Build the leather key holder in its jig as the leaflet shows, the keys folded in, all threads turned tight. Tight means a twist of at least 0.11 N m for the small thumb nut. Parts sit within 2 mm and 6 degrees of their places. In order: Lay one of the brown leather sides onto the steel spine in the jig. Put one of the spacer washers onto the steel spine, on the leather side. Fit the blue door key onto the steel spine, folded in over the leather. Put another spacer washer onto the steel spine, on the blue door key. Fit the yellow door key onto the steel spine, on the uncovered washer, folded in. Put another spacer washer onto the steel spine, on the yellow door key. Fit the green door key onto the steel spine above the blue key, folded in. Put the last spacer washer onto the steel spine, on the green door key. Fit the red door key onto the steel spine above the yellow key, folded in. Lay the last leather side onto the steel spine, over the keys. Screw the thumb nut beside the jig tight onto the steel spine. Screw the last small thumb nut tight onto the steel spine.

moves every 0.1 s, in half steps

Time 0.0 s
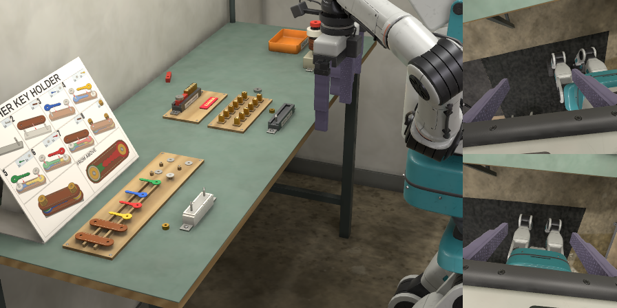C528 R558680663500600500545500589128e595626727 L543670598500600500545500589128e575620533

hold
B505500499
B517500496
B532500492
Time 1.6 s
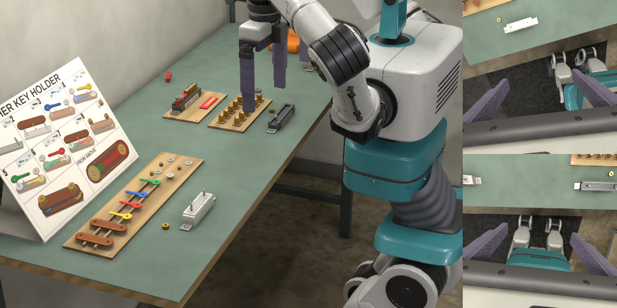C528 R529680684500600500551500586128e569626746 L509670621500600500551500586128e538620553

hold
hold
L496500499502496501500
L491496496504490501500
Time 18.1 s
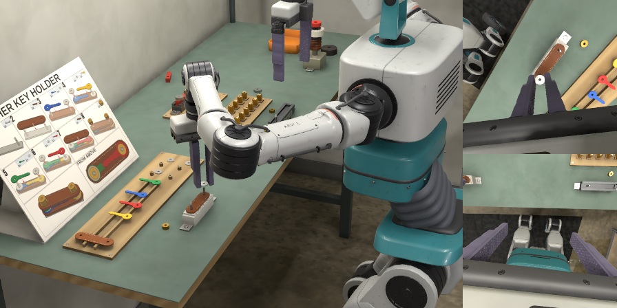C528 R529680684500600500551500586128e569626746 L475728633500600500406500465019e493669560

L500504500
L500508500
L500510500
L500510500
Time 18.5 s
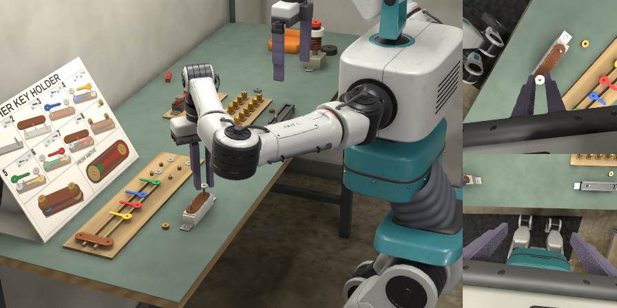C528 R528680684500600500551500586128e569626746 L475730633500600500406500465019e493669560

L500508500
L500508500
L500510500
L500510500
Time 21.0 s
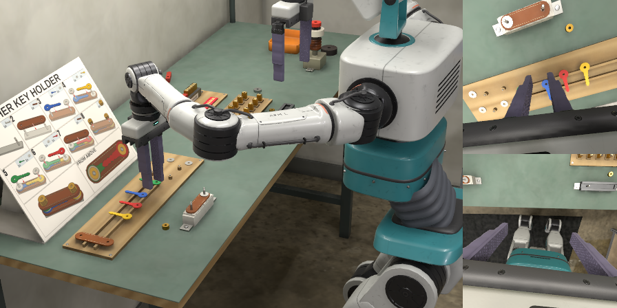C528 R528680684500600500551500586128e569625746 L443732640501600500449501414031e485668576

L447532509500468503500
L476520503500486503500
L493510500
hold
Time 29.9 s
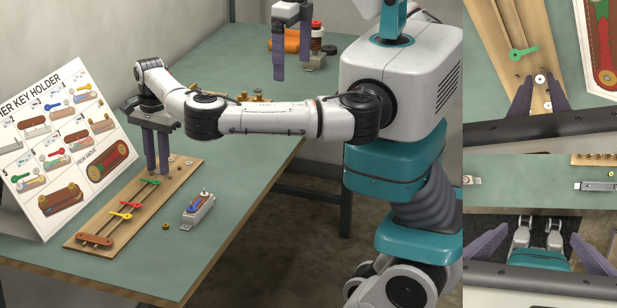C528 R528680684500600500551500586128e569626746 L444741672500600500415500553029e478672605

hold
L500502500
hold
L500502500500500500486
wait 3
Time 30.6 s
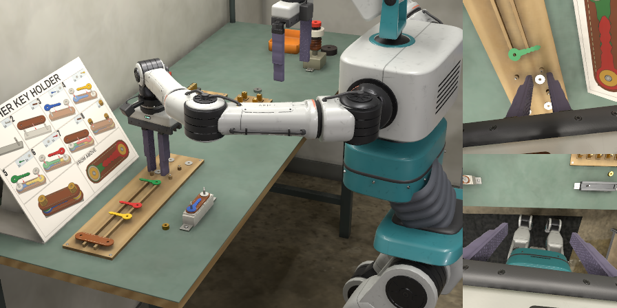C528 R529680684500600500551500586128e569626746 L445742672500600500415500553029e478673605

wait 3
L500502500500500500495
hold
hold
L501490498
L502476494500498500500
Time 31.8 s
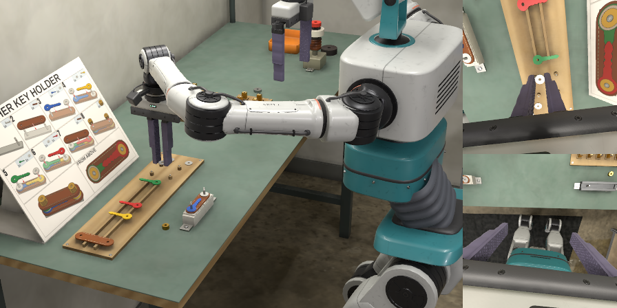C528 R529680684500600500551500586128e569626746 L450729659499600500408499540019e480667594

L546488388501460498500
L550496383500458497500
L551500382498458496500
L548500385500460497500
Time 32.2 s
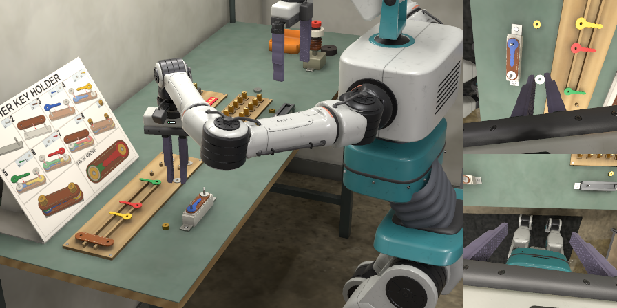C528 R528680684500600500551500586128e569626746 L460728634499600501400499509019e489668568

L543500396500464497500
L537502411498468499500
L524502444498478499500
L512500472498490499500
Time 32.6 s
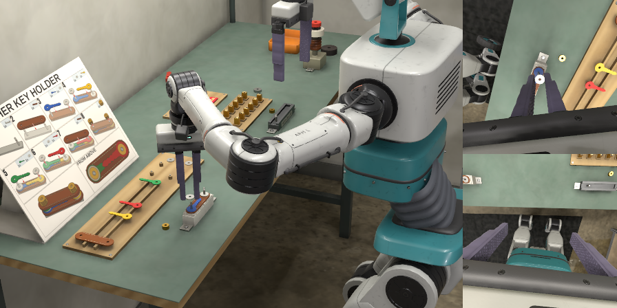C528 R529680684500600500551500586128e569626746 L467728618499600501401499489019e501671552

L505500489
hold
hold
hold
L499504502
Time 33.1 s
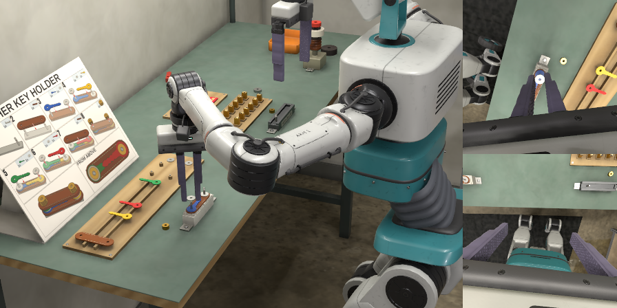C528 R528680684500600500551500586128e569626746 L468728617500600500401500489019e501671551

L500508500
L500510500
L500510500
L500508500
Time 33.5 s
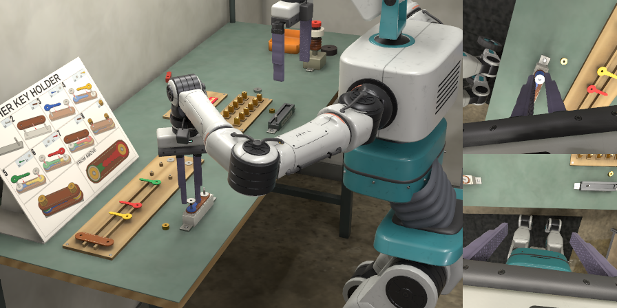C528 R529680684500600500551500586128e569626746 L468730617500600500401500489019e501672551

L500508500
L500510500
L498512499
L498512499
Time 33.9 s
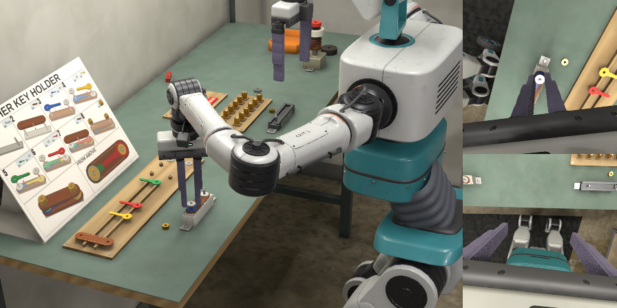C528 R529680684500600500551500586128e569626746 L468732617500600500401500489019e502672550

L500512500
L500510500
L500506500500498500510
L500502500500498500508
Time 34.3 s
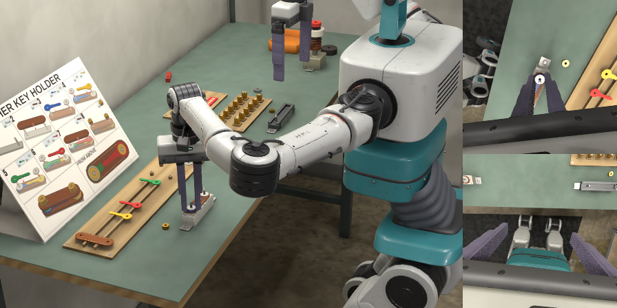C528 R528680684500600500551500586128e569626746 L468734617500600500401500489019e502673550

L500502500500500500500
hold
L500500500
hold
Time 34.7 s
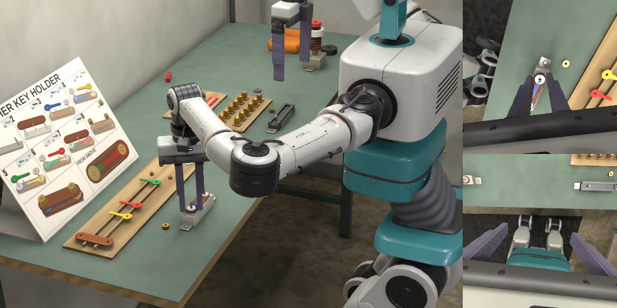C528 R528680684500600500551500586128e569626746 L468735617500600500401500489027e502673550

hold
hold
L500490500
L499478502
L492474501500492500500
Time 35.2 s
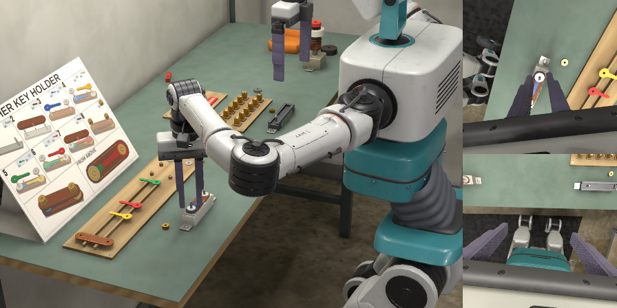C528 R529680684500600500551500586128e569626746 L467732617500600500401500488027e502672551

L478476500500482500504
L446486501500456500500e484484520
L414496501500430500500e470488533
L390500501500410500500e464490545
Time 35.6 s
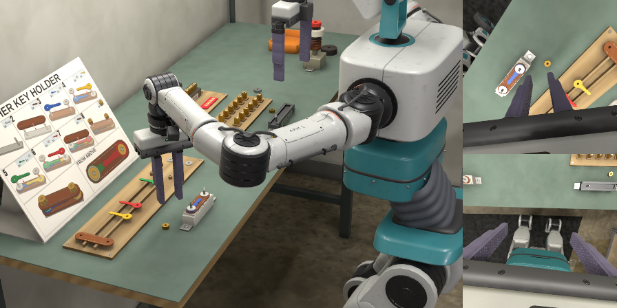C528 R528680684500600500551500586128e569625746 L453729618500600500414500450031e497670555

L382510501500402500500
L394520502499414502500
L418534499499432502500
L450532499500458503500
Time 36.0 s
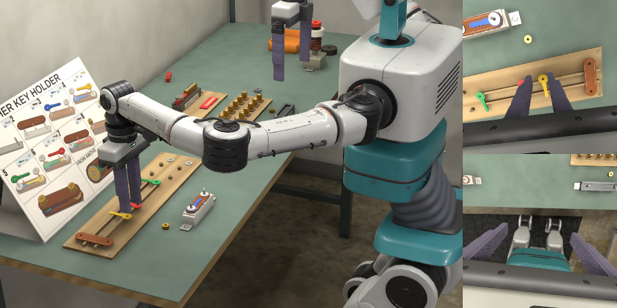C528 R528680684500600500551500586128e569626746 L433734617501600500457501410031e489670567

L478522500500482503500
L493510500
hold
hold
hold
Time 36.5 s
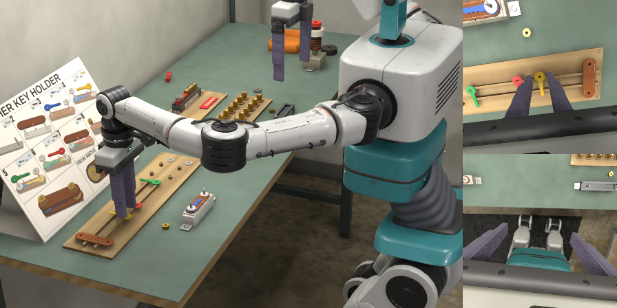C528 R528680684500600500551500586128e569626746 L431736617500600500460500408031e488670568

hold
L500504500
L500508500
L500512500
L500516500
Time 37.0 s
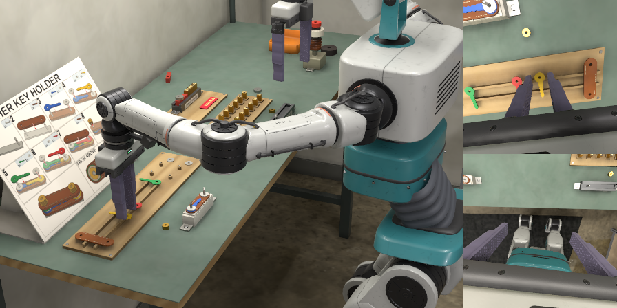C528 R528680684500600500551500586128e569626746 L431737617500600500460500408031e488671568

L500514500
L500510500
hold
hold
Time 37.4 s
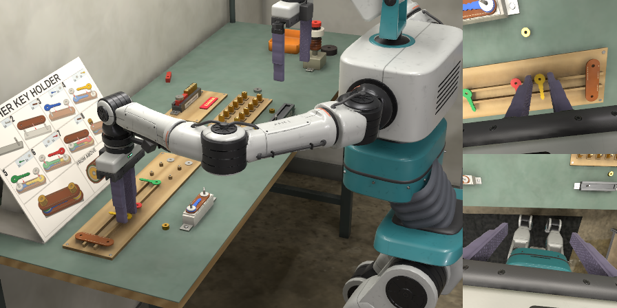C528 R529680684500600500551500586128e569626746 L431739617500600500460500408031e488672568

L501502498500500500485
hold
hold
hold
hold
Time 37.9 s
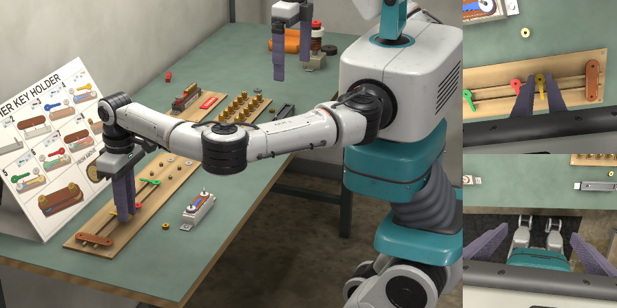C528 R529680684500600500551500586128e569626746 L431739617500600500460500408021e488672568

hold
hold
L499502502500500500494
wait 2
L502492501
L503478502500496500500
L515456506500482500500
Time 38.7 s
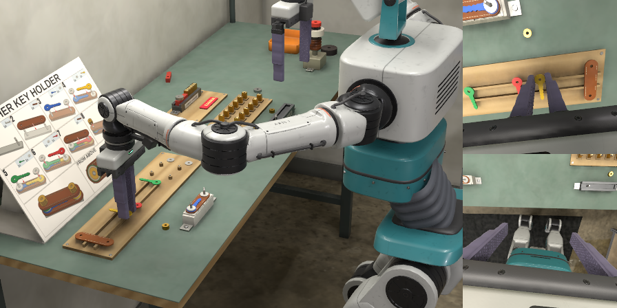C528 R528680684500600500551500586128e569626746 L432736618500600500463500407021e488671568

L534444511500466500500
L557456520500442500500
L577478527501420498500
L588492532501410498500
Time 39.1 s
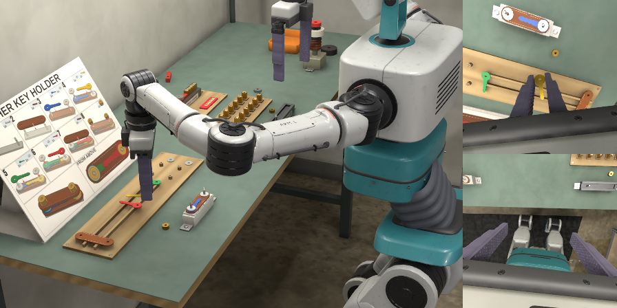C528 R528680684500600500551500586128e569626746 L445728623499600500511500401021e491669564

L592498532500406497500e511494484
L592500532500404497500e509492487
L592502532501404498500e507496490
L584502529501412498500e503498495
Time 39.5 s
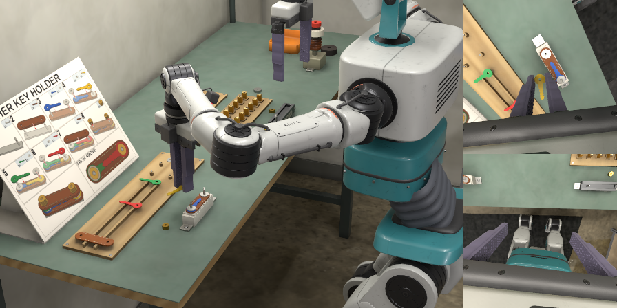C528 R528680684500600500551500586128e569625746 L466728630499600500574501432021e493668560

L573500524502424497500
L549500517502450497500
L523500509500474497500
L509502504
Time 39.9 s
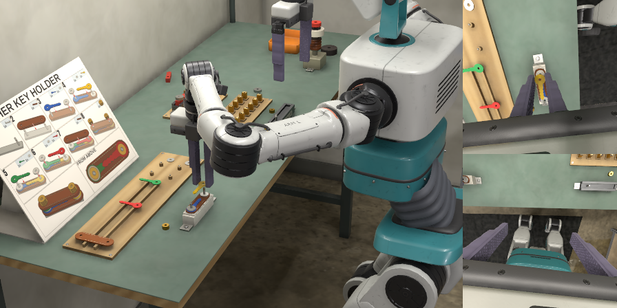C528 R528680684500600500551500586128e569625746 L474728633500600500591500460021e493668560

L502502501500496500500
L500500500
L500500500500500500500
hold
L500504500500498500500
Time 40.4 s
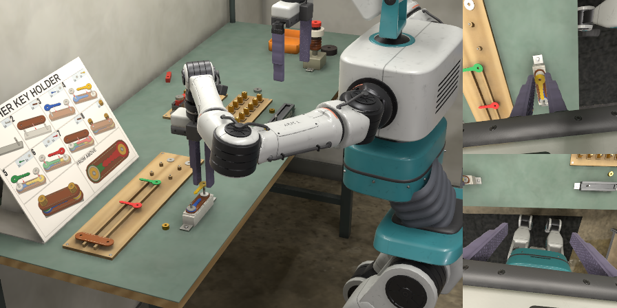C528 R528680684500600500551500586128e569625746 L475728633500600500592500460021e493668560

L500508500500494500500
L500510500
L499508502
L499508502
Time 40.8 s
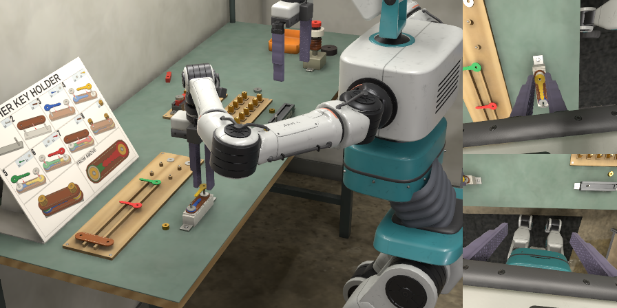C528 R528680684500600500551500586128e569625746 L475730633500600500593500463021e493668560

L500508500
L500508500
L500512500
L500512500
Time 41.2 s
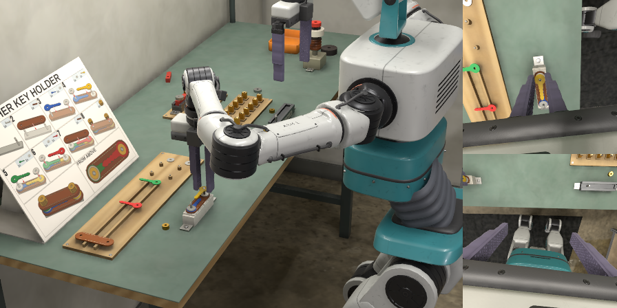C528 R528680684500600500551500586128e569625746 L475732633500600500593500463021e493669560

L500512500
L500516500
L500516500500500500510
L500504500500500500508
